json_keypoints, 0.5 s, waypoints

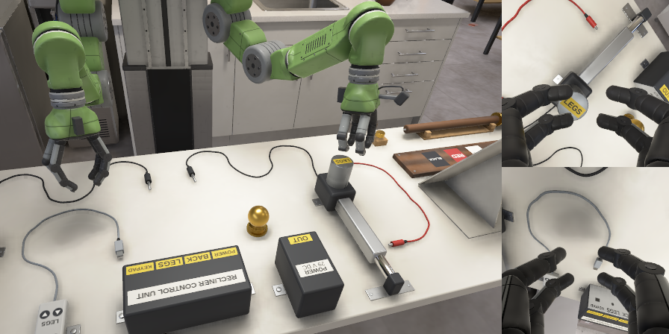R 443 -176 124, 32 1 -95, -43 89 -13, 37, tips 18 -30 147, 18 23 147, -18 23 147, -18 -23 147. L 462 400 172, 28 3 -96, 74 -64 19, 34, tips 18 29 131, 18 -21 131, -18 -21 131, -18 21 131. Base. Camera 1061 25 630, -76 18 -62, 18 98 7
{"right": {"points": [405.3, -177.8, 237.8, 455.5, -201.4, 127.7, 431.0, -150.8, 120.3], "thumb": [18.4, -29.9, 147.1], "index": [18.4, 22.9, 147.1], "middle": [-18.4, 22.9, 147.1], "ring": [-18.4, -22.9, 147.1]}, "left": {"points": [429.1, 395.9, 287.4, 482.4, 382.6, 177.3, 442.1, 417.3, 166.9], "thumb": [18.4, 29.0, 131.1], "index": [18.4, -21.2, 130.6], "middle": [-18.4, -21.2, 130.6], "ring": [-18.4, 21.2, 130.6]}, "base": [0.0, 0.0, 0.000]}

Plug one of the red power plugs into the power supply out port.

{"right": {"points": [418.4, -167.0, 237.4, 457.5, -180.4, 123.5, 455.3, -147.7, 123.6], "thumb": [18.4, -14.3, 143.2], "index": [18.4, 6.2, 141.2], "middle": [-18.4, 6.1, 141.2], "ring": [-18.4, -6.1, 141.2]}, "left": {"points": [372.8, 468.2, 234.7, 408.6, 468.3, 118.5, 370.7, 478.0, 113.5], "thumb": [18.4, 18.3, 128.8], "index": [18.4, -13.6, 128.1], "middle": [-18.4, -13.6, 128.1], "ring": [-18.4, 13.0, 128.1]}, "base": [0.1, 0.0, 0.000]}
